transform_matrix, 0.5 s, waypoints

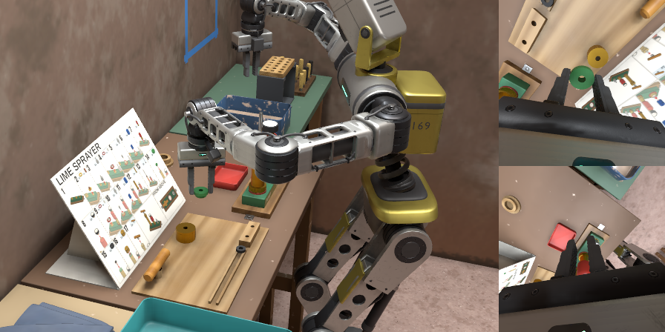R 333 -335 292, 0 0 -100, -91 -42 0, 18. L 472 119 151, 1 0 -100, 99 15 1, 36. Base. Camera 444 1630 1021, -5 -88 -47, -100 4 4
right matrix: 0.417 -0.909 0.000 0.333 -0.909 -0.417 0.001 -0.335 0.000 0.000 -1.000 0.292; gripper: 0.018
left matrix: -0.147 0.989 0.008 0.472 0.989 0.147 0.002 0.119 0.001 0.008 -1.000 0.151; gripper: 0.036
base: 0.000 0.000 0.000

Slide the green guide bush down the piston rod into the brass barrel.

right matrix: 0.417 -0.909 0.000 0.334 -0.909 -0.417 0.000 -0.335 0.000 -0.001 -1.000 0.292
left matrix: -0.668 0.744 0.002 0.396 0.744 0.668 0.000 0.025 -0.001 0.002 -1.000 0.260; gripper: 0.029
